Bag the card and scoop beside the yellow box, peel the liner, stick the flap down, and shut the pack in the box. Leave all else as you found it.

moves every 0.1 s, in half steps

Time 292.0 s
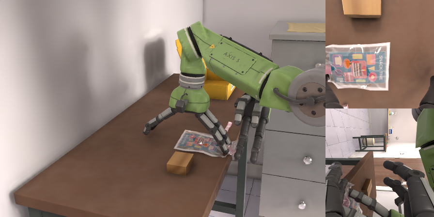C521 R545578426459512410495401489078t519421645i518515647m482515647r482425646e636559443 L512596445490600500407491537126t518601627i518398629m482397628r482602629e569547388

Rr500500501
Rr500502502
Rr500504502 Lm500503502
Rr500504501
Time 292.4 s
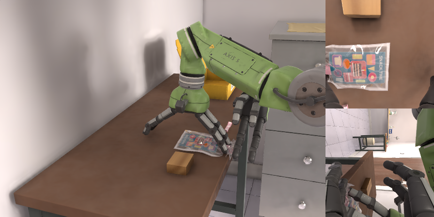C521 R544578426458512410495401489078t519421645i518515647m482515647r482425647e635559443 L512596445491600500407491537126t518601627i518398628m482397628r482602629e569547388

Rr500501500
R505500498r500499499 Lm500503502
R510502495
R515504495
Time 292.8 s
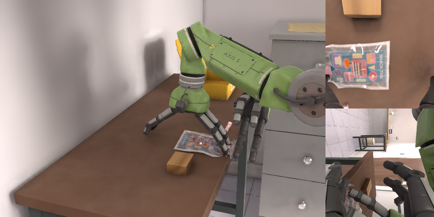C521 R545578425458512410495401489078t519421645i518515647m482515647r482427647e636559442 L512596445491600500408491537126t518601627i518398629m482398629r482602629e569547388

R515506493
R513508492
R514512490
R514512490
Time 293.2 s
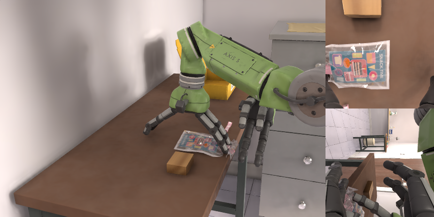C521 R548580424458512410495401489078t519421645i518515647m482515647r482426647e639560441 L512596445491600500408491537126t518601627i518398629m482398629r482602629e569547388

R514512490
R511508493
Lm500502501
hold
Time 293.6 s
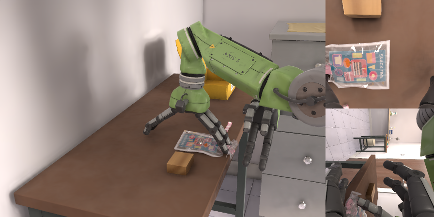C521 R550582423458512410495401489078t519421645i518515647m482515647r482426647e641562440 L513596445491600500408491537126t518601627i518398629m482398629r482602629e569547388

hold
L501500498
L501494498
L500492500
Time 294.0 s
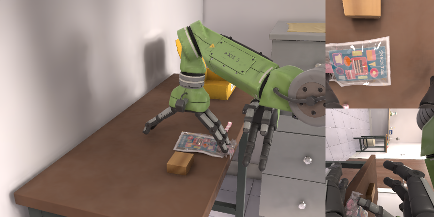C521 R549582423459512410495401489078t519421645i518515647m482515647r482426647e641562440 L512595445490600500408491537126t518601627i518398629m482401631r482602629e569547388

L500488500m500499499
L497478503m500497498
L489470507
L477474511
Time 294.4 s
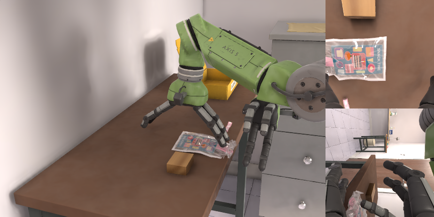C521 R550582423459512410495401489078t519421645i518515647m482515647r482426647e641562440 L510591446489599501408490537126t518601627i518398629m482398629r482602629e568545389

L468486512
L470496513
L475502510
L488506504
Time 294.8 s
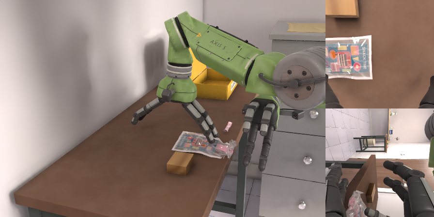C521 R549582423458512410495401489078t519421645i518515647m482515647r482426647e641562440 L504591449489599500408490537126t518601627i518398629m482398629r482602629e564540392

L498512499
L503510497
L505510498
L510504497
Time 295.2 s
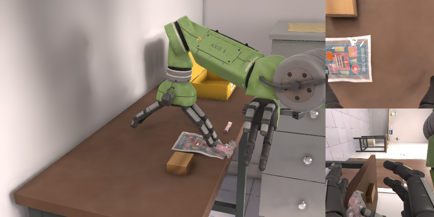C521 R550582423459512410495401489078t519421645i518515647m482515647r482426647e641562440 L505593448489599500408490537126t518601627i518398629m482398629r482602629e564541392

L515502495
L515500493
L515500495
Lm500499500
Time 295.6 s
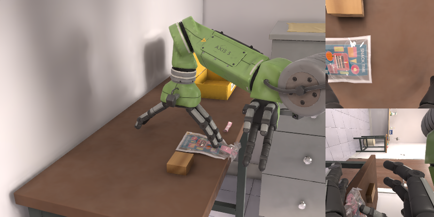C521 R550582423459512410495401489078t519421645i518515647m482515647r482426647e641562440 L507593448489599501408490537126t518601627i518398629m482398629r482602629e566543391

hold
Li500499499
Lm500501500
hold
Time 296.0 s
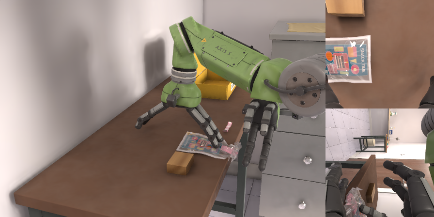C521 R549582423459512410495401489078t519421645i518515647m482515647r482426647e641562440 L507593448489599500408490537126t518601627i518398629m482397628r482602629e566543391

R505500498 L503496497m500501500
R508504496 L503490497
R510506495 L503486499
R510506495 L503482499
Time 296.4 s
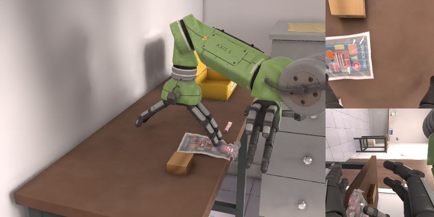C521 R551583422458512410495401489078t519421645i518515647m482515647r482426647e642562439 L507591447489599501408490537126t518601627i518398629m482399629r482602629e566543391

R512506496 L506480496
R512508496 L509474493
R512508496 L517476487500498500500
R510508495 L524482481500496500500
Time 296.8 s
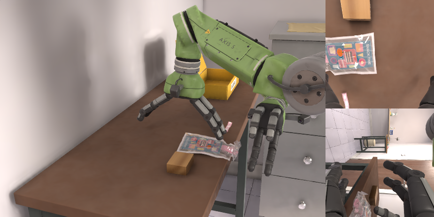C521 R553585422458512410495401489078t519421645i518515647m482515647r482426647e644563438 L510587446489599501407489536126t518601627i518398629m482399629r482602629e567542390

R510504495 L530492475500492500500
R506502496 L533496472500492500500
L534500470498492499500
L533502472499492497500
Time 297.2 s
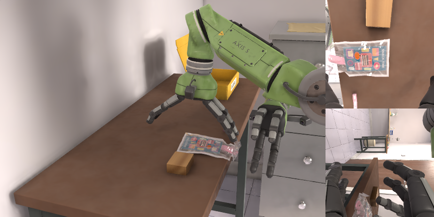C521 R554585421459512410495401489078t519421645i518515647m482515647r482426647e644563438 L516586440489599500405489531126t518601627i518398629m482399629r482602629e572545385

L527502478501492498500
L515500488
hold
hold
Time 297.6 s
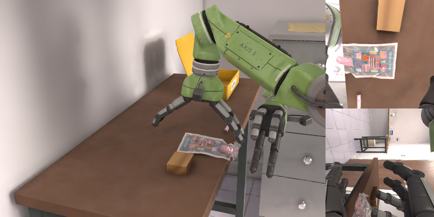C521 R554585421459512410495401489078t519421645i518515647m482515647r482426647e644563438 L519587438489599500405490528126t518601627i518398629m482399629r482602629e575546382

hold
L484500509500504500500
L468500518500508500500
L462500525500510500500
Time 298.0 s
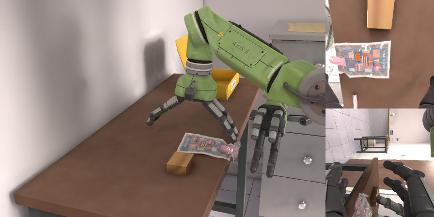C521 R554585421458512410495401489078t519421645i518515647m482515647r482426647e644563438 L514587440490599500406490532126t518601627i518398629m482399629r482602629e572545384

L463500527499510502500
L464504523499508502500
L468508518
R498494499 L473512512502502501500
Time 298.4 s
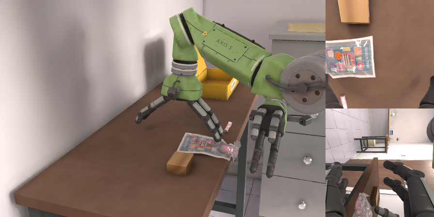C521 R554585421458512410495401489078t519421645i518515647m482515647r482426647e644563438 L507589445490599500407490536126t518601627i518398629m482399629r482602629e566542390

R493490502 L476516508
R489488502 L486516504
R489488502 L496514501
R491488501 L502512501
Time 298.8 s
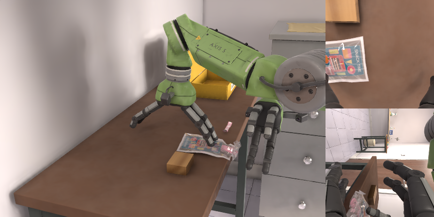C521 R551583422459512410495401489078t519421645i518515647m482515647r482426647e643562439 L504592446490599501407490536126t518601627i518398629m482399629r482602629e564541391

R491488501 L503512499
hold
Lm500499499
hold
hold
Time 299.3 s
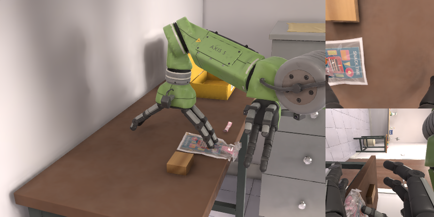C521 R550582422459512410495401489078t519421645i518515647m482515647r482426647e641562439 L504593446490599501407490536126t518601627i518398629m482398629r482602629e564542391

R500494500
R496490501 Lm500498499
R493486502
R495488502
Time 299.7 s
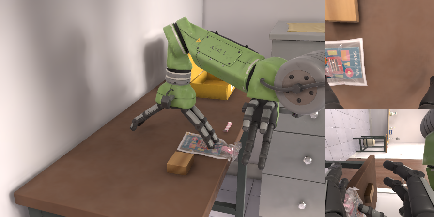C521 R549580422459512410495401489078t519421645i518515647m482515647r482426647e641561440 L504593446490599501407490536126t518601627i518398629m482396627r482602629e564542391

R496488501
R496486501 Lm500501501
R496486501 Lm500502501
R496486501
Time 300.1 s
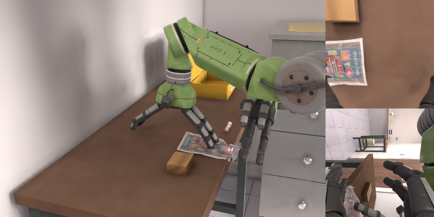C521 R548578423459512410495401489078t519421645i518515647m482515647r482426647e640561440 L504593446490599501407490536126t518601627i518398629m482397628r482602629e564542391

R496488501
R496490501
R494492500 Lm500501500
R494492500
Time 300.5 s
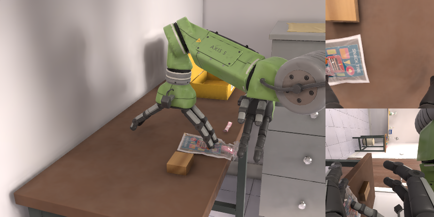C521 R546576423459512410495401489078t519421645i518515647m482515647r482426647e639560440 L504593446490599501407490536126t518601627i518398629m482399630r482602629e564542391

R493494502 Li500498499
R493494502
R490496503 Li500499499m500497497
R490498503
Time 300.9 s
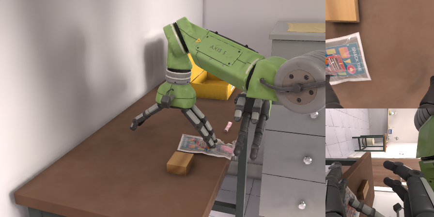C521 R544575424459512410495401489078t519421645i518515647m482515647r482426647e637559441 L504593446490599501407490536126t518601627i518396628m482401630r482602629e564542391

R490498503 Lm500496497
R493498502 Li500501500m500495496
R496498501
R500498500
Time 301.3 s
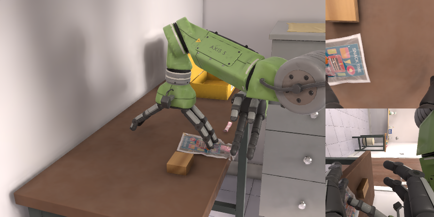C521 R543575424459512410495401489078t519421645i518515647m482515647r482427647e635558442 L504593446490599501407490536126t518601627i518399630m482398629r482602629e564542391

hold
Li500497498
hold
R497500501 Li500497498
R493500502
R492500504 Li500501501
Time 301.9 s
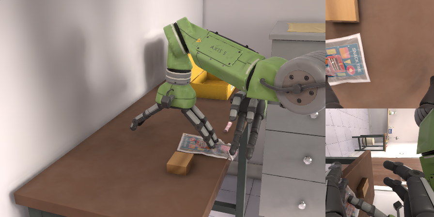C521 R542575425459512410495401489078t519421645i518515647m482515647r482427647e634558443 L504593446490599501407490536126t518601627i518396628m482398628r482602629e564542391

R493500502
R493502502 Lm500497498
R493502502
Lm500499499
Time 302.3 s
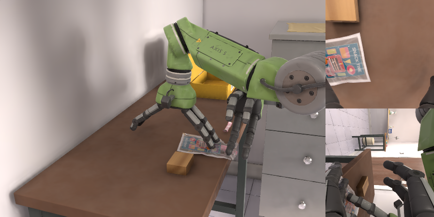C521 R540576425459512410495401489078t519421645i518515647m482515647r482427647e632557444 L504593446489599501407490536126t518601627i518397628m482394626r482602629e564542391

R500502500 Lm500503502
R500502500
hold
Lm500501501
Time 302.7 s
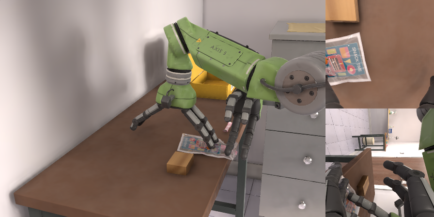C521 R540576426459512410495401489078t519421645i518515647m482515647r482427647e632557444 L504593446490599501407490536126t518601627i518397628m482397628r482602629e564542391

R503500499
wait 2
R503496499
R503492499
R503488499
R503486499
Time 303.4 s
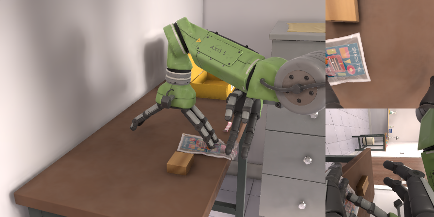C521 R540575426459512410495401489078t519421645i518515647m482515647r482427647e632557444 L504593446490599501407490536126t518601627i518397628m482397628r482602629e564542391

R503482499
R505478498 Lm500501501
R515480495
R526488492
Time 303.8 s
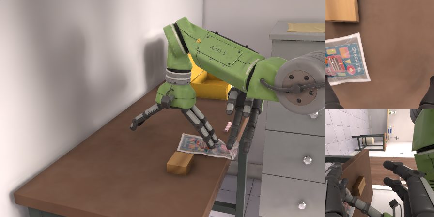C521 R541572425458512410495401489078t519421645i518515647m482515647r482427647e634557443 L504593446490599501407490536126t518601627i518397628m482397628r482602629e564542391

R536494489
R538500488 Lm500502501
R536510489
R531518492 Lm500501500
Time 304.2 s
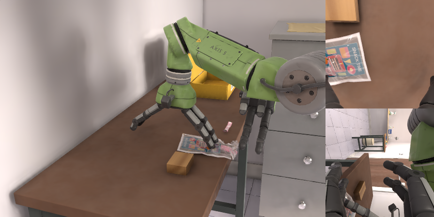C521 R548572423458512410495401489078t519421645i518515647m482515647r482427647e640560440 L504593446490599501407490536126t518601627i518397628m482399629r482602629e564542391

R521528495
R514536496
R511540498 Lm500498498
R510538497 Li500501500
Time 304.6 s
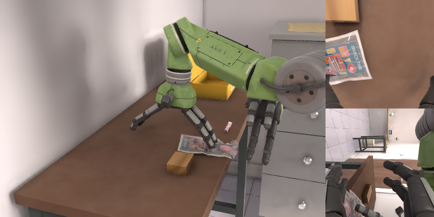C521 R551579422458512410495401489078t519421645i518515647m482515647r482427647e643562439 L504593446490599501407490536126t518601627i518397628m482400630r482602629e564542391

R507524498 Lm500497497
hold
Lm500496497
hold
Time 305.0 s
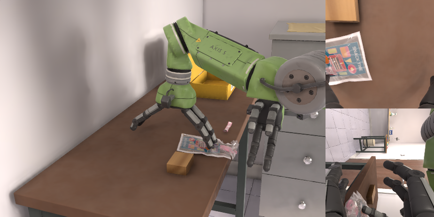C521 R552582422458512410495401489078t519421645i518515647m482515647r482427647e643563439 L504593446490599500407490536126t518601627i518400630m482400630r482602629e564542391

Li500498498m500495496
Li500497498
Li500497497m500498498
Lm500499499
